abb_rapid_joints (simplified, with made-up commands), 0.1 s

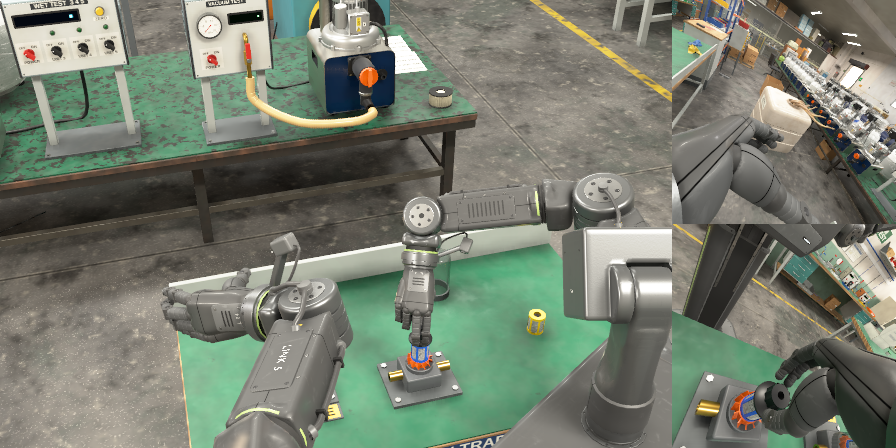R joints 103 46 -111 87 138 -79 -96, 479 -180 125, 1 2 -100, -59 80 1, 34, tips 13 16 104, 20 63 105, 5 63 105, -8 34 56, -18 33 50. L joints -9 132 40 130 65 -66 172, 505 210 446, 84 -42 -34, -42 -90 8, 81, tips 13 10 103, 18 -89 104, 3 -89 105, -11 -90 102, -24 -88 86. Torso joints 670. Base. Camera -161 595 1058, 61 -55 -57, -69 -72 -3
T_ROB_R: MoveAbsJ [102.7,45.9,-110.6,87.1,137.8,-78.9,-95.7], v10, fine, tool0;
T_ROB_R: g_MoveTo 33.8;
T_ROB_R: Set_thumb [12.8,16.4,104.1];
T_ROB_R: Set_index [20.0,62.8,105.3];
T_ROB_R: Set_middle [5.5,62.8,105.0];
T_ROB_R: Set_ring [-8.4,33.6,55.7];
T_ROB_R: Set_little [-18.3,33.0,49.9];
T_ROB_L: MoveAbsJ [-8.7,132.4,40.5,129.5,65.2,-65.9,172.3], v10, fine, tool0;
T_ROB_L: g_MoveTo 80.6;
T_ROB_L: Set_thumb [12.7,10.3,103.3];
T_ROB_L: Set_index [17.8,-89.0,104.3];
T_ROB_L: Set_middle [3.3,-89.5,105.3];
T_ROB_L: Set_ring [-10.6,-90.1,102.1];
T_ROB_L: Set_little [-23.6,-87.9,85.7];
Set_torso [670.2];
Set_base [0.0,0.0,0.0];

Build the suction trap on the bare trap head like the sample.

T_ROB_R: MoveAbsJ [105.4,43.2,-115.3,85.0,140.8,-80.9,-102.1], v200, fine, tool0;
T_ROB_R: g_MoveTo 34.5;
T_ROB_R: Set_thumb [12.8,16.2,104.2];
T_ROB_R: Set_index [20.0,62.7,105.3];
T_ROB_R: Set_middle [5.5,63.2,104.9];
T_ROB_R: Set_ring [-8.4,34.0,55.0];
T_ROB_R: Set_little [-18.1,32.9,50.0];
T_ROB_L: MoveAbsJ [-8.7,132.4,40.5,129.6,65.2,-65.9,172.4], v10, fine, tool0;
Set_base [0.0,-0.1,0.0];
